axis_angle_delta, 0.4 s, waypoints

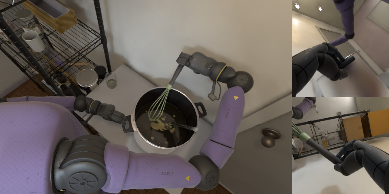R 357 -573 455, 74 21 -64, 22 82 53, 12, tips 16 25 105, 26 52 105, 7 52 105. L 212 -330 235, -34 -80 -50, 19 46 -87, 23, tips 16 -16 105, 26 -54 107, 7 -54 107. Camera -13 -354 916, 44 -12 -89, -9 -99 9

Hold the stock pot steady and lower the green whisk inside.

right position: 0.0 0.0 0.0; rotation: 0.59 0.80 -0.04 0.1; gripper: 0.0; thumb: 0.3 2.2 -0.8; index: 0.0 -1.5 -0.8; middle: 0.0 -0.7 -0.3
left position: 0.0 0.0 0.0; gripper: 1.9; thumb: 0.0 0.0 0.0; index: 0.0 0.0 0.0; middle: 0.0 0.8 -0.1
